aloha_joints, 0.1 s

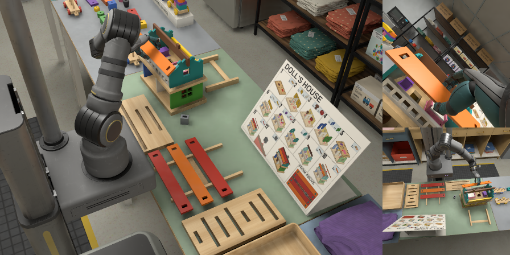R joints -31 34 46 116 -110 80 134, 365 377 212, 57 5 -82, 81 8 58, 37, tips 12 14 104, 20 63 105, 5 64 105. Torso joints 578. Base. Camera -86 -856 1103, 32 64 -70, 90 -44 0
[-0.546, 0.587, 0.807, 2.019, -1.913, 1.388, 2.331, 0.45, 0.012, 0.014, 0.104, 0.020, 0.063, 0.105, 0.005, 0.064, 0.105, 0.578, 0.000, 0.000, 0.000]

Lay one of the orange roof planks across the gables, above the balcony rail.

[-0.550, 0.598, 0.801, 2.011, -1.916, 1.396, 2.337, 0.27, 0.014, 0.026, 0.102, 0.020, 0.057, 0.104, 0.005, 0.058, 0.104, 0.578, 0.000, 0.000, 0.000]
